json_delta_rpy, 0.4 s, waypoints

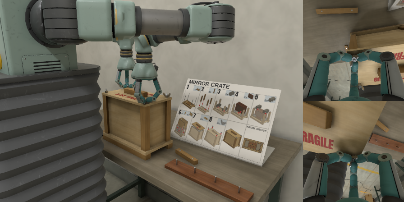R 360 -137 1028, 0 0 -100, -22 -97 0, 9, tips 0 -14 132, 11 7 130, -8 6 131. L 489 113 1027, 0 0 -100, 34 -94 0, 10, tips 0 16 130, 10 -7 132, -11 -3 131. Base. Camera -227 -738 1261, 70 67 -26, 69 -72 -1

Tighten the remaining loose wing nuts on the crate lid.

{"right": {"position": {"x": 1.8, "y": -0.4, "z": -0.2}, "rotation": {"roll": -0.1, "pitch": 0.1, "yaw": -57.3}, "grip": 0.00, "thumb": {"thumb_x": 0.0, "thumb_y": 6.6, "thumb_z": -4.4}, "index": {"index_x": -4.9, "index_y": -2.9, "index_z": -2.9}, "middle": {"middle_x": 7.7, "middle_y": -5.4, "middle_z": -6.1}}, "left": {"position": {"x": 3.6, "y": -1.8, "z": 0.4}, "rotation": {"roll": 0.0, "pitch": -0.3, "yaw": -60.8}, "grip": 0.00, "thumb": {"thumb_x": 0.0, "thumb_y": -3.1, "thumb_z": -2.1}, "index": {"index_x": -9.0, "index_y": 6.6, "index_z": -7.6}, "middle": {"middle_x": 9.9, "middle_y": 2.1, "middle_z": -6.2}}, "base": {"forward": 0.2, "left": 0.0, "turn_left": 0.0}}
